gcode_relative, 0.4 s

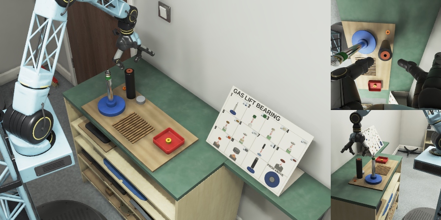R 600 333 1029, 0 0 -100, 96 26 0, 62, tips 0 -43 169, 30 125 157, 0 42 171, -30 125 157. Camera 26 -1191 2269, 33 64 -69, 89 -45 0

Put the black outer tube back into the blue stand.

G91 G1 X0.6 Y-0.8 Z-49.5 A0.0 B0.0 C0.0 S51.6
M100 (thumb) 0.0 4.2 -7.2
M100 (middle) 0.0 -6.8 -9.6
